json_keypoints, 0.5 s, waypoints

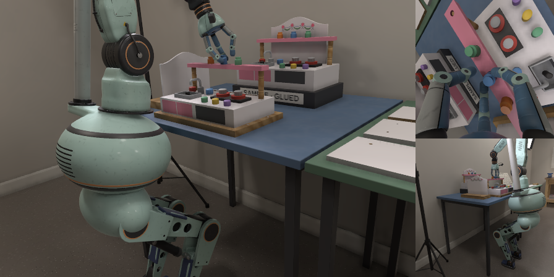R 277 -101 966, 16 -40 -90, -36 83 -43, 28, tips 0 -26 146, 18 11 148, -17 8 148. Base. Camera -538 -884 1060, 63 70 -32, 72 -69 -7
{"arm": {"points": [257.6, -53.2, 1074.6, 285.7, -120.8, 976.5, 268.4, -80.8, 955.8], "thumb": [0.0, -26.1, 146.5], "index": [18.1, 11.4, 148.3], "middle": [-17.0, 7.9, 147.7]}, "base": [0.0, 0.0, 0.000]}

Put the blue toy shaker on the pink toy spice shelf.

{"arm": {"points": [258.0, -53.3, 1081.6, 283.0, -114.5, 980.1, 270.8, -87.2, 966.1], "thumb": [0.0, -25.6, 146.6], "index": [9.6, 10.0, 145.3], "middle": [-9.5, 7.7, 145.4]}, "base": [-0.1, 0.0, 0.000]}
